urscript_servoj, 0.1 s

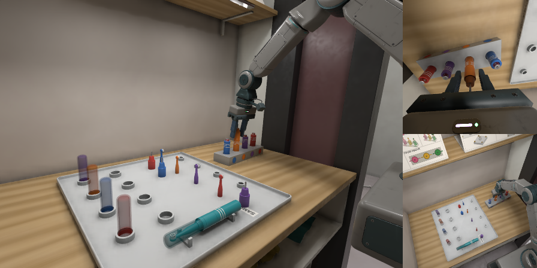R joints 10 40 6 95 -7 34 5, 653 -58 107, 21 -2 -98, 9 100 0, 41. Torso joints 584. Base. Camera 102 627 284, 73 -65 -21, -66 -75 3
servoj([0.1745, 0.6946, 0.1076, 1.6521, -0.1175, 0.5888, 0.0805])
rq_move(159)
set_torso([0.584])
set_base([0.000, 0.000, 0.0000])

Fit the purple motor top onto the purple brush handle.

servoj([0.1763, 0.6777, 0.1101, 1.6495, -0.1149, 0.6078, 0.0784])
set_base([0.000, 0.000, -0.0002])
